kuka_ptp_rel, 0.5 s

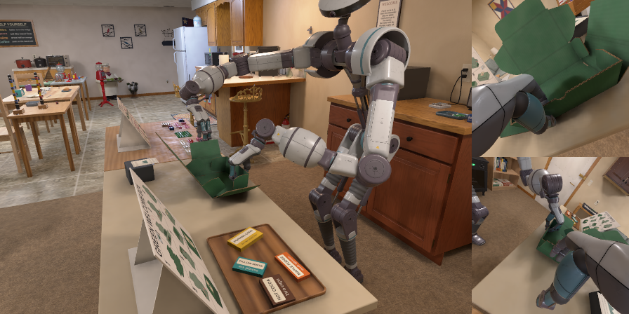R joints 104 53 -95 86 121 -61 -73, 722 -249 143, 1 0 -100, -6 100 0, 94, tips 21 1 153, 30 116 155, 6 115 155. L joints 45 25 -41 113 6 -85 49, 658 72 22, 2 -1 -100, -100 -7 -2, 0, tips 19 -45 153, 26 -62 153, 6 -63 152. Torso joints 475. Base. Camera 1126 1207 586, -35 -87 -35, -93 38 -2

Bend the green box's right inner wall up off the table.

R: PTP_REL {A1 2.45, A2 -5.39, A3 -0.59, A4 -5.48, A5 2.37, A6 -4.97, A7 4.95}
R: GRIP(56.2)
R: SET_thumb({thumb_x 0.5, thumb_y 16.3, thumb_z 0.2})
R: SET_index({index_x -0.1, index_y -17.0, index_z 0.1})
R: SET_middle({middle_x 0.1, middle_y -17.4, middle_z 0.0})
L: PTP_REL {A1 -0.06, A2 0.01, A3 -0.01, A4 -0.10, A5 0.01, A6 0.10, A7 0.01}
